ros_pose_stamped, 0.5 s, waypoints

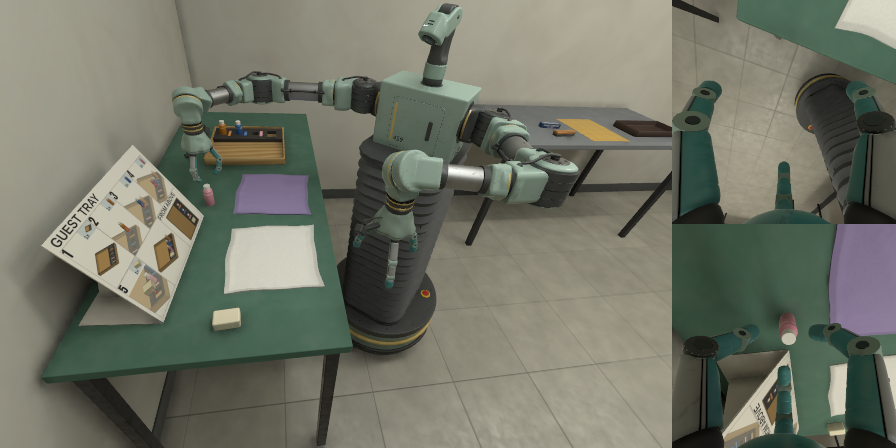R 490 -578 122, 0 0 -100, 0 100 0, 63, tips 0 -40 146, 34 20 146, -34 20 146. L 522 127 171, 0 1 -100, 0 -100 -1, 142, tips 0 82 147, 71 -41 147, -71 -41 147. Base. Camera 1070 283 715, -68 -38 -64, -54 84 7
right_pose: {position: {x: 0.4898, y: -0.5775, z: 0.1220}, orientation: {x: 0.001, y: -1.000, z: -0.002, w: 0.000}}
right_gripper: {position: 0.0635}
right_thumb: {thumb_x: 0.0000, thumb_y: -0.0398, thumb_z: 0.1464}
right_index: {index_x: 0.0343, index_y: 0.0201, index_z: 0.1460}
right_middle: {middle_x: -0.0342, middle_y: 0.0200, middle_z: 0.1465}
left_pose: {position: {x: 0.5218, y: 0.1272, z: 0.1711}, orientation: {x: -1.000, y: 0.001, z: 0.000, w: 0.003}}
left_gripper: {position: 0.1421}
left_thumb: {thumb_x: 0.0000, thumb_y: 0.0820, thumb_z: 0.1466}
left_index: {index_x: 0.0711, index_y: -0.0410, index_z: 0.1465}
left_middle: {middle_x: -0.0711, middle_y: -0.0410, middle_z: 0.1465}
base: {forward: 0.0000, left: 0.0000, turn_left: 0.000}

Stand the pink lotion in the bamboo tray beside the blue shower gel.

right_pose: {position: {x: 0.4914, y: -0.5736, z: 0.1237}, orientation: {x: 0.002, y: -1.000, z: 0.001, w: 0.002}}
right_gripper: {position: 0.0632}
right_thumb: {thumb_x: 0.0000, thumb_y: -0.0392, thumb_z: 0.1463}
right_index: {index_x: 0.0344, index_y: 0.0202, index_z: 0.1460}
right_middle: {middle_x: -0.0349, middle_y: 0.0198, middle_z: 0.1463}
left_pose: {position: {x: 0.5232, y: 0.1312, z: 0.1696}, orientation: {x: -1.000, y: 0.000, z: 0.001, w: 0.000}}
base: {forward: 0.0007, left: 0.0011, turn_left: 0.001}
